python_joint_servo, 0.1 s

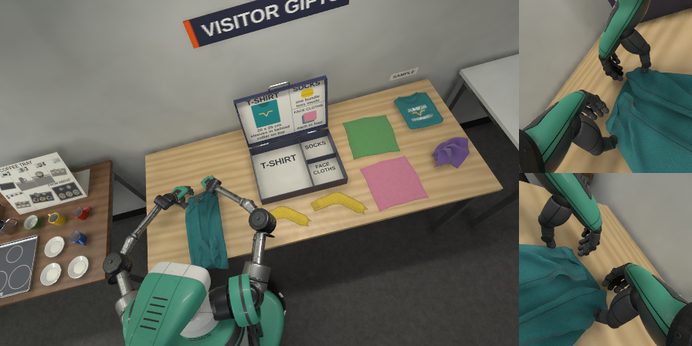R joints 110 28 -107 72 88 -42 20, 690 -74 831, 0 1 -100, 88 48 0, 45, tips 15 17 124, 21 77 125, 4 77 125, -13 78 121, -28 80 109. L joints 96 29 -85 76 71 -53 20, 676 55 831, 1 -1 -100, -86 51 -1, 45, tips 15 -17 124, 21 -77 125, 4 -77 125, -13 -78 122, -28 -80 109. Torso joints 159. Base. Camera -80 -421 2270, 48 4 -87, -21 -97 -16
right.servo_j([1.918, 0.490, -1.872, 1.259, 1.541, -0.739, 0.342])
right.gripper.move(0.045)
right.move_thumb(0.015, 0.017, 0.124)
right.move_index(0.021, 0.077, 0.125)
right.move_middle(0.004, 0.077, 0.125)
right.move_ring(-0.013, 0.078, 0.121)
right.move_little(-0.028, 0.080, 0.109)
left.servo_j([1.670, 0.514, -1.483, 1.324, 1.246, -0.931, 0.345])
left.gripper.move(0.045)
left.move_thumb(0.015, -0.017, 0.124)
left.move_index(0.021, -0.077, 0.125)
left.move_middle(0.004, -0.077, 0.125)
left.move_ring(-0.013, -0.078, 0.122)
left.move_little(-0.028, -0.080, 0.109)
torso.move(0.159)
base.move(0.000, 0.000, 0.000)

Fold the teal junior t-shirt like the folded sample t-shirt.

right.servo_j([1.914, 0.489, -1.871, 1.256, 1.540, -0.737, 0.342])
left.servo_j([1.666, 0.512, -1.484, 1.321, 1.244, -0.927, 0.344])
left.gripper.move(0.046)
